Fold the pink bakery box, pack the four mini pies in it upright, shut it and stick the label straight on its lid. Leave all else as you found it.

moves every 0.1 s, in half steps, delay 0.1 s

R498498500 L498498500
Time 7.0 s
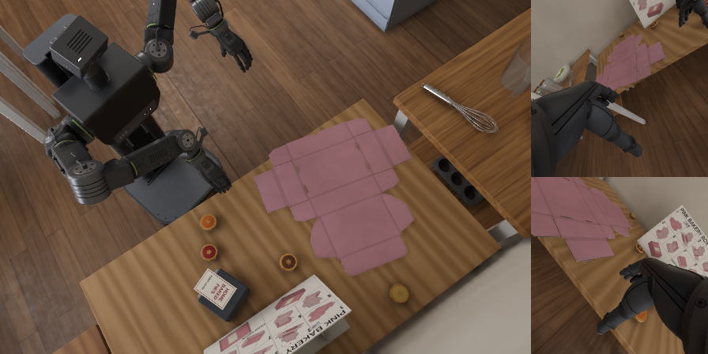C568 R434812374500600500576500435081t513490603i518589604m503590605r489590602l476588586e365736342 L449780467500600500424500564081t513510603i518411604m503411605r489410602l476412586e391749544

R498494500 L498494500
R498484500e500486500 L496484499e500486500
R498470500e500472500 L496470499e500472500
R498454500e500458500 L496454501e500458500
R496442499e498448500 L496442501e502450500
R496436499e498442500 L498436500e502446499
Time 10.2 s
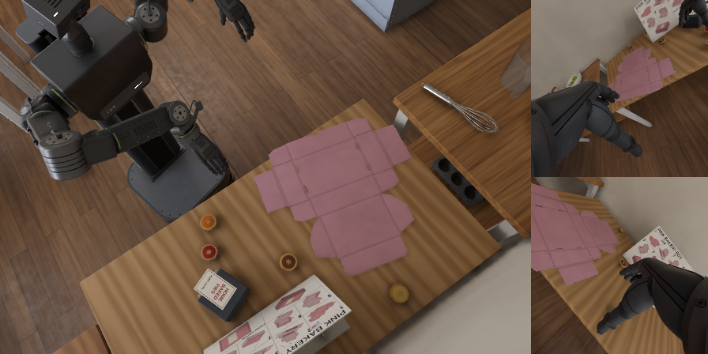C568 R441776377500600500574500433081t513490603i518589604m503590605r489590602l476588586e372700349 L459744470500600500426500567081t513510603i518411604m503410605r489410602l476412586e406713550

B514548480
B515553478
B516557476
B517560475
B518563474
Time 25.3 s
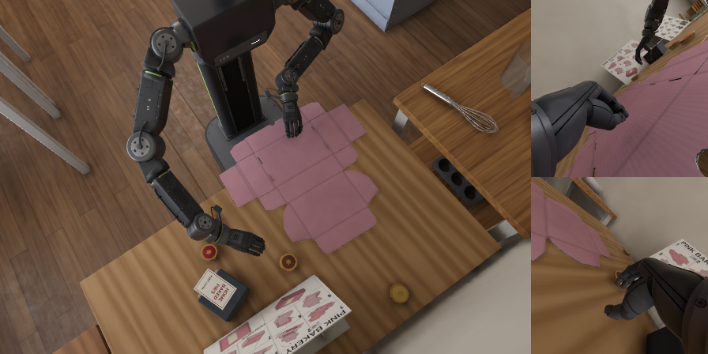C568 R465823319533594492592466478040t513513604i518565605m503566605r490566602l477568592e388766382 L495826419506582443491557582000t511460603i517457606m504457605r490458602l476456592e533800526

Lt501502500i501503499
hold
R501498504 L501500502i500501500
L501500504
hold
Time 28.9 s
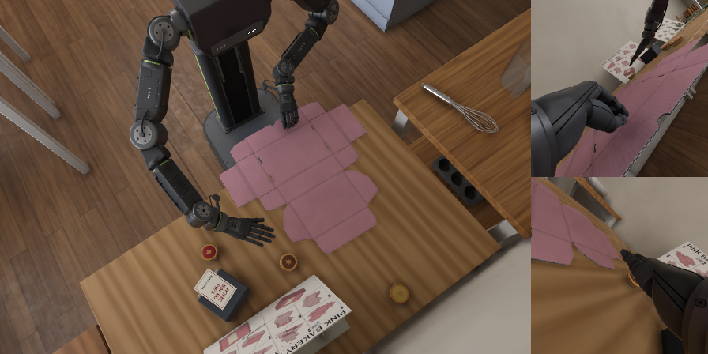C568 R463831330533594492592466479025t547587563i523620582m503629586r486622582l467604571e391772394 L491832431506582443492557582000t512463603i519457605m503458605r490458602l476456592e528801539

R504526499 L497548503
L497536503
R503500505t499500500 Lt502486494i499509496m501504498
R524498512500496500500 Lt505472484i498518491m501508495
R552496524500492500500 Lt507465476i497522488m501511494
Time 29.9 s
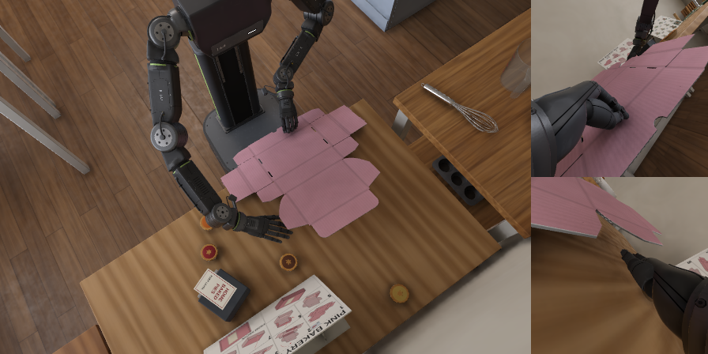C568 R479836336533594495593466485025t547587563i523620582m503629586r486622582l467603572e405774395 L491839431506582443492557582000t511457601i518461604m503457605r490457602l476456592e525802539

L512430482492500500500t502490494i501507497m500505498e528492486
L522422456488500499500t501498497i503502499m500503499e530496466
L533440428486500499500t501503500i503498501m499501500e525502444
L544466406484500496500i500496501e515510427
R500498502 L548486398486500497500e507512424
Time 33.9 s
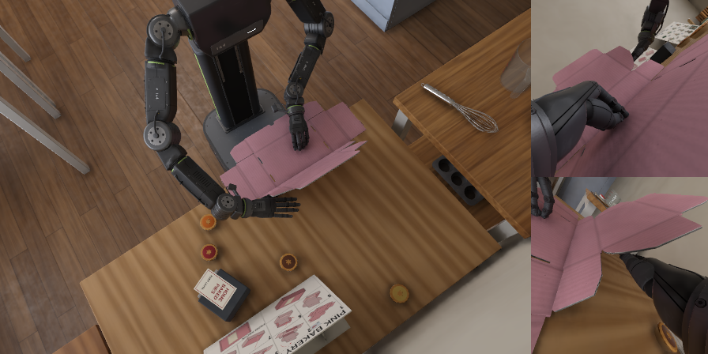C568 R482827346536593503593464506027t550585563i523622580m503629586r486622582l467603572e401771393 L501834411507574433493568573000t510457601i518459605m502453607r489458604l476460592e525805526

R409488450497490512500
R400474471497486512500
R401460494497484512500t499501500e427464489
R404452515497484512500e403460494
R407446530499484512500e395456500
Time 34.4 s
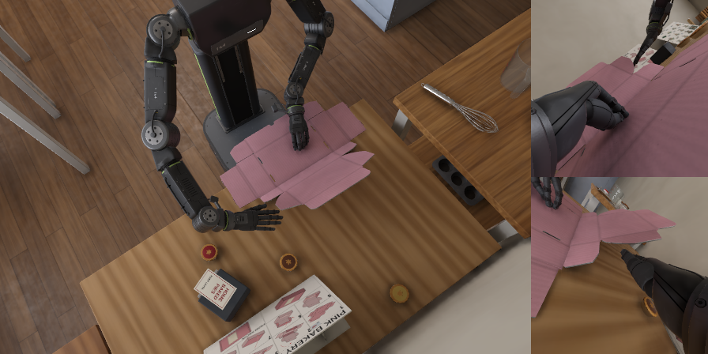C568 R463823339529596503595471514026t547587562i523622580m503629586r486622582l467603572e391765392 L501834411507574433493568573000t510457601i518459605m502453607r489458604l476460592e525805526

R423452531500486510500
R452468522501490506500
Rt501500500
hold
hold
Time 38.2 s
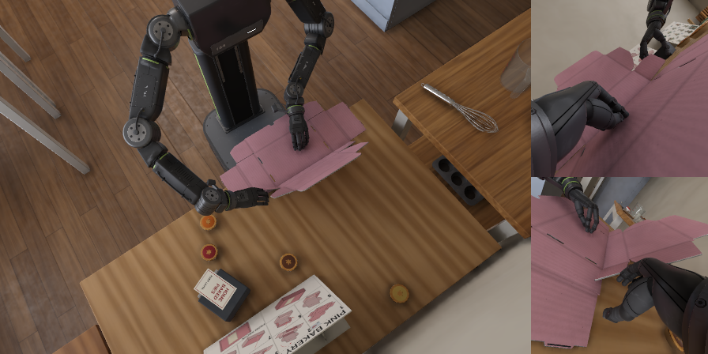C568 R464825362527596508592472529052t513507605i517572605m503572605r489573602l477574591e378766395 L501834411507574433493568573000t510457601i518459605m502453607r489458604l476460592e525806526

R524490583502522499500
R536494574500528502500
R544498559501534504500
R547498546501538506500e511460480
R547500536501542506500
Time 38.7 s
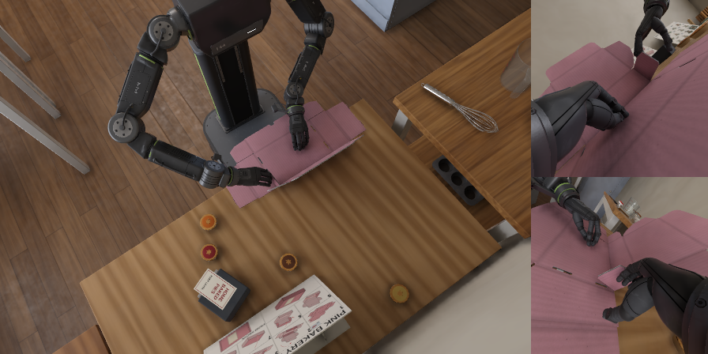C568 R470823378526596503596474511052t513507605i518571605m503572605r489573602l477574591e372761396 L501834411507574433493568573000t510457601i518459605m502453607r489458604l476460592e525806526

R549500530501542506500
R550504522501542504500e530522497
R552508514501542506500
R546510504501544504500
R541512499499546504500
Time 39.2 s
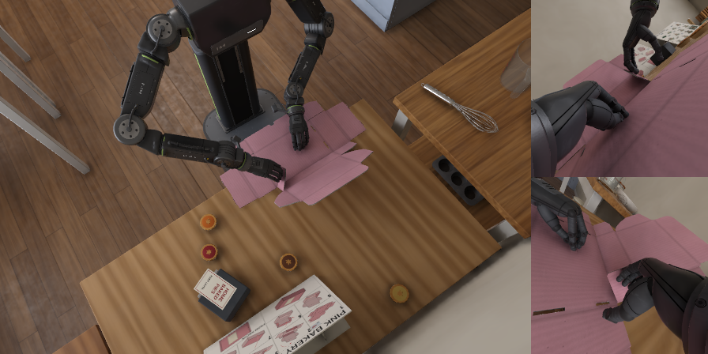C568 R480824383521598496596479482052t513507605i518571605m503572605r489573602l477574591e379765395 L501834411507574433493568573000t510457601i518459605m502453607r489458604l476460592e525806526

R533514497500548502500
R528514496500546500500
R515490497498534500500i500502500
R500462498498520500500 L500512500
R492440500 L500490500
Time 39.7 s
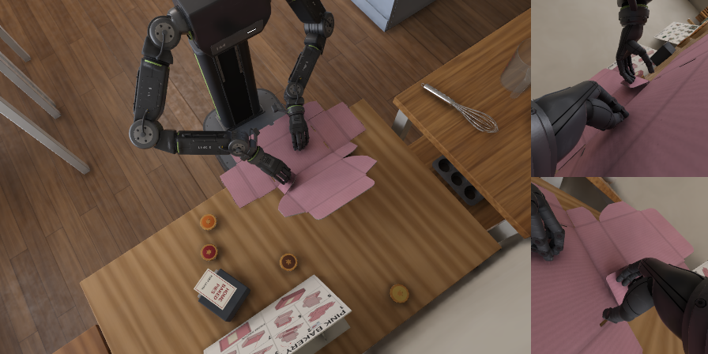C568 R486825382519598491586479454052t513507605i518571606m503572605r489573602l477574591e383775398 L501834411507574433493568573000t510457601i518459605m502453607r489458604l476460592e525806526

R487434501i499501500 L498464500
R489450502 L498460500
L497468503t503500500i500501500m501504498r500498499l500497500
L499488504t504499500l501496500
Ri501500500 Lt504497499i499501499
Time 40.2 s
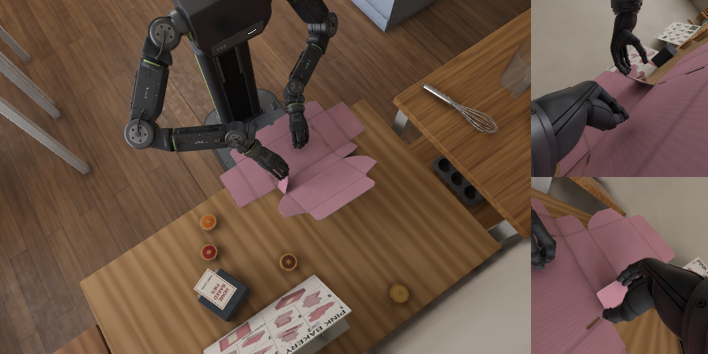C568 R484815382518598490585479453053t513507605i517572606m503572605r489573602l477574591e381771397 L501829410507574434492567574000t510459602i518461605m503455607r490460602l477459592e528804525

R500500502 Lt504496499i499503499m501505498
Lt504493497i499505498m500506497
Lt504492497i499506498
Lt503499500i500502499m500504497r500499500
R499500504 Lt503502501i501500500m501503498
Lt503502501
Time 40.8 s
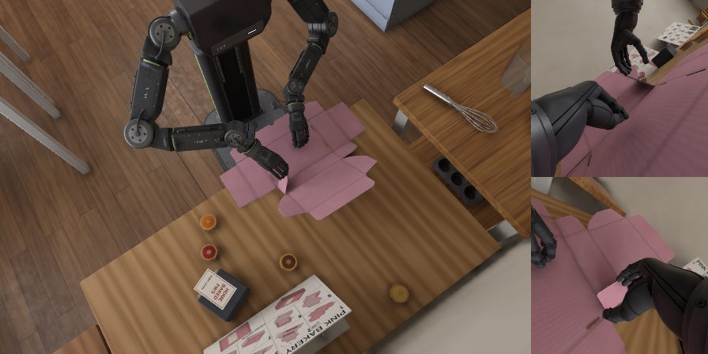C568 R484815383518598490585479453053t513507605i518572606m503572605r489573602l477574591e381771397 L501829410506574433492567574000t509460602i518461604m503455606r490458601l477456592e528804525

Lt502502501i501499501r500499501
Lt502502500
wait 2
Lt501501500r500501499
B497499501
B486494506
R497498503 Lm500502499r500499500 B473489511
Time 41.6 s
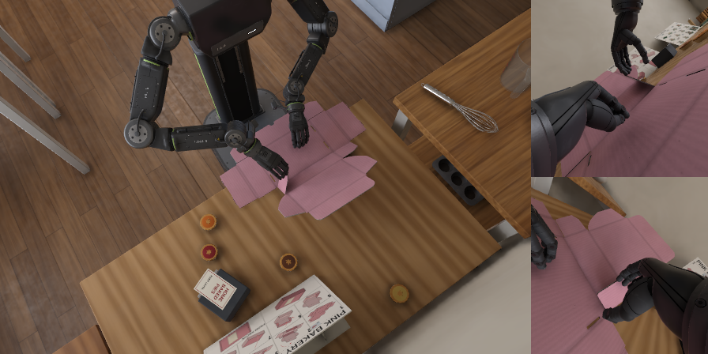C568 R484815383518598490586479453053t513507605i518572606m503572605r489573602l477574591e379771398 L501829411506574434492567574000t510460602i519460605m503455606r490458601l477456592e526804527

B466486514
Li501499500 B471488512
Lt501501500 B484493506
Lr500499500
hold
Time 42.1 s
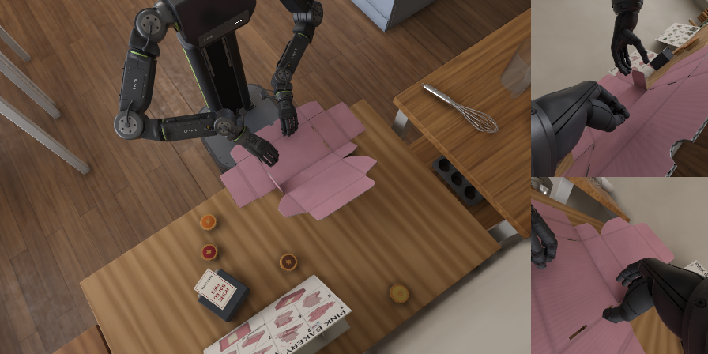C568 R475814394519598490587478456053t513507605i518572606m503572605r489573602l477574591e373771403 L491828422509574433490567573000t510460601i519460604m503455606r490457602l477456592e515804537

Li500499501
hold
Lr500499500
Lt501501501
hold
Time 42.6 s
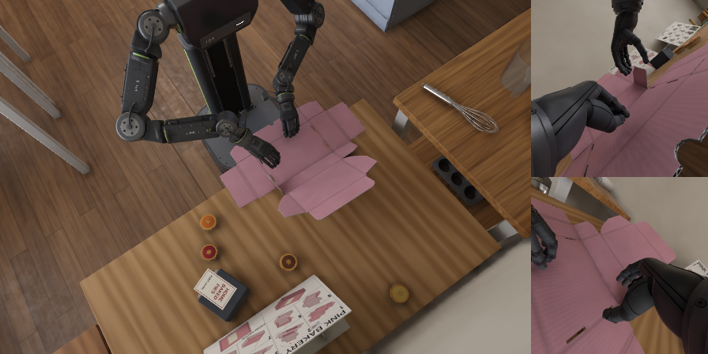C568 R477814393519598490587479456053t513507605i518572606m503572605r489573602l477574591e373771403 L492829421509574434490567574000t510461601i519459605m503455606r490456602l477456592e516804537

hold
Lr500499500
hold
hold
hold
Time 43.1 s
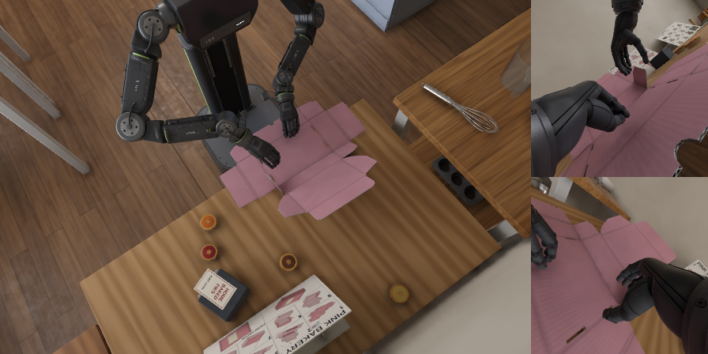C568 R477815393519598490587479456053t513507605i518572606m503572605r489573602l477574591e373771403 L493829421509574434490567574000t510460602i519459605m503455606r490455602l477456592e516804537

Re501510506 Lm500503499r500499500
Re500532518
Re501554533
Re502566544
R500498502e507572551 Lr500499500
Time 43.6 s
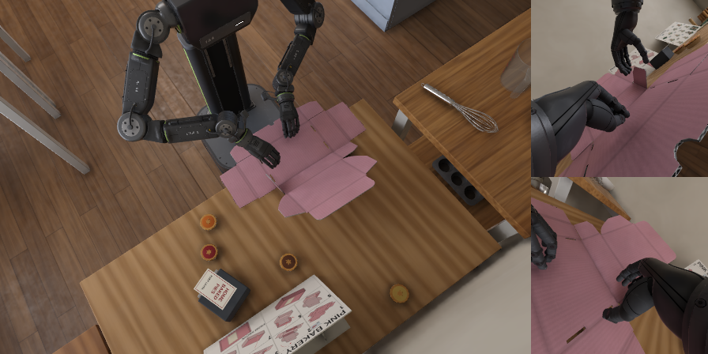C568 R477815393519598491587479456053t513507605i518572606m503572605r489573602l477574591e373778407 L493829421509574434490567574000t510461602i519459605m503456606r490454602l477456592e516804537

Re510572556
Re512560548
hold
Lr500499500
R500500502
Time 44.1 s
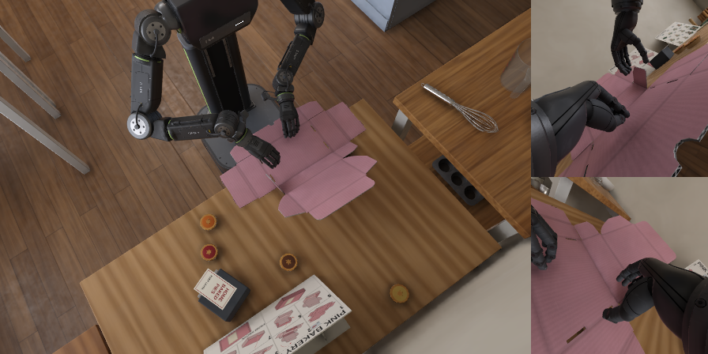C568 R477815393519598491587479456053t513507605i518572606m503572605r489573602l477574591e375789416 L493829421509574434490567574000t510461602i519459605m503456606r490453602l477456592e515804536

hold
hold
R456502504494500488500t500495500i500505500m500505500r500505500l501502500 L511496488512504501500t501503501i500498501m500500499r500498501l499499500
R412502506489498475500t500493500i500506500m500507500r500507500l500504499 L522496476527510500500t500515503i501488503m500489501r499488502l497489502
R377504507485498466500 L530494468537514500500t500532503i502471503m499474501r499480502l497475502
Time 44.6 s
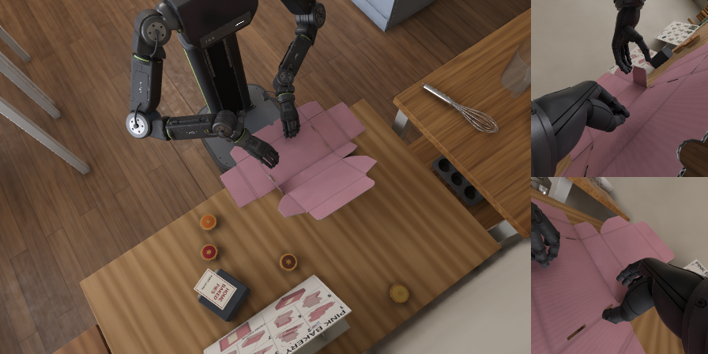C568 R472815393524596488586473456060t512503605i518576606m503576605r489577602l477576591e367788418 L494829419508578438491563577000t510464603i520457606m503454606r490449603l476453592e520802533

R368506511484496463500l500503499 L530496466543514500500t501537501i500465500m501468499r500477500l501473500
R372510522484496463500l500501500 L534496467543514500500i500474498l502479497
R383516537484494463500 L537496465543514500500i498484497m501488498r500488499l501489497
R404530562484494463500l500501500 L537498465543514502500t500509499i498492497r500493499l501492497
R424544587484494463500 L537496465543514502500t500506500
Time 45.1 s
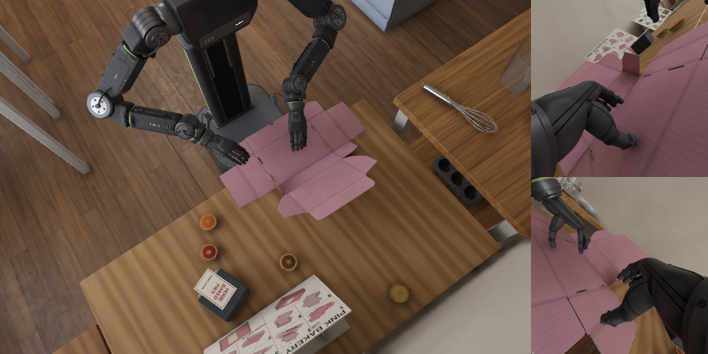C568 R447817398549584478576446464066t512500605i518578606m503579605r489579602l477579590e337779437 L501829412503593464500536593065t512500604i519423608m503422605r489423603l476424591e536789516

R441556603484498463500 L535494465543514502500t501501501
R454562610484498463500 L534494467543514502500i499499499
R464566613482498463500 L533494464541514501500
R475572609484498463500 L530494466539514501500t500499500e512436423
R496584598483498465500 L520494476528510502500
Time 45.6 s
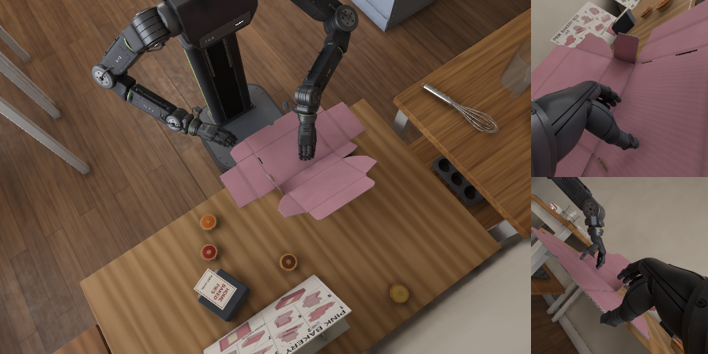C568 R438829420570564470559424474066t512500605i518578606m503579605r489579602l477579590e337789475 L508829405501600493510507599067t513501605i517421606m503421605r489421602l477421590e541775499

R518596582485498466500 L511496488
R541606563485496466500
R553604547485496466500
R544574531489496477500
hold
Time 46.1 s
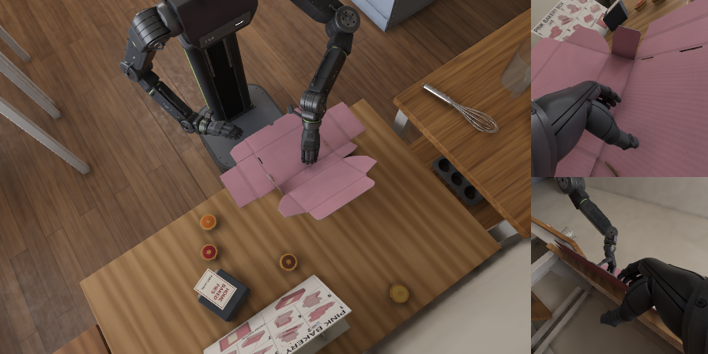C568 R446848432584542465538409484066t513500605i518578606m503579605r489579602l477579590e357803483 L509828404500600500512500599067t513500605i517421606m503421605r489421602l477421590e542772495

hold
L497500503
R500500502502500500500 L500512502
L500526502
L500536502
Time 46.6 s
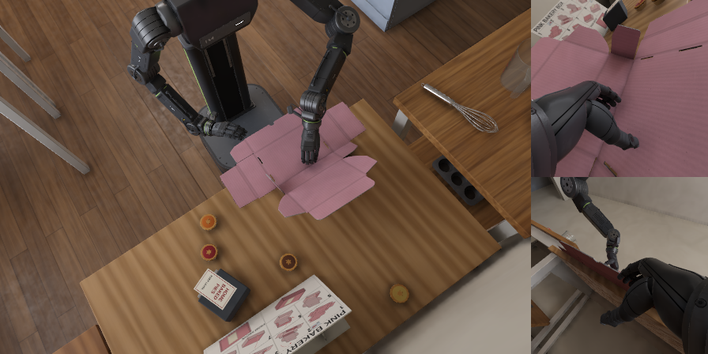C568 R447850433584541465538409485066t512500605i518578606m503579605r489579602l477579590e358804483 L509830404500600500512500599067t513500605i517421606m503421605r489421602l477421590e541773495

L500536502
L498526501
Lt500499500
Li501500500
hold
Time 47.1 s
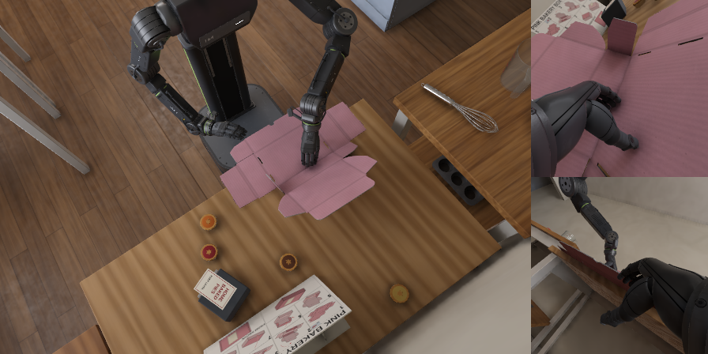C568 R447850433584541465538409485066t512500605i518578606m503579605r489579602l477579590e359804483 L509833404500600499512501599067t512501604i517422605m503422604r490421602l477421590e540774495

Lt501498500m501498501
hold
Li501499500m501498502
hold
R501498496 Lt501497501
Lm501497502
R501500496
Lt501496501
hold
R500500498
